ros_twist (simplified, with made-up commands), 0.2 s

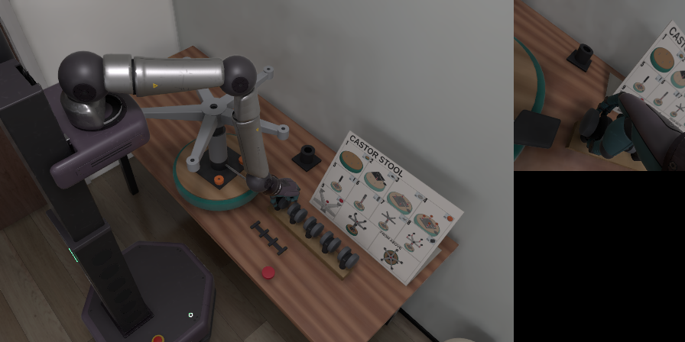R 481 -257 63, 0 1 -100, 99 -14 0, 48, tips 15 15 124, 24 77 126, 6 79 125, -10 40 66, -21 39 59. Base. Camera -189 -859 1307, 43 47 -77, 75 -67 1

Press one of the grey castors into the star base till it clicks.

twist: {linear: {x: 0.000, y: 0.000, z: 0.000}, angular: {x: 0.00, y: 0.00, z: 0.00}}
gripper: {position: 0.048}
thumb: {thumb_x: 0.000, thumb_y: -0.021, thumb_z: 0.000}
index: {index_x: 0.000, index_y: -0.018, index_z: 0.000}
middle: {middle_x: 0.000, middle_y: 0.023, middle_z: 0.000}
ring: {ring_x: 0.000, ring_y: 0.000, ring_z: 0.000}
little: {little_x: 0.000, little_y: 0.000, little_z: 0.000}
cmd_vel: {linear: {x: 0.000, y: 0.000}, angular: {z: 0.00}}
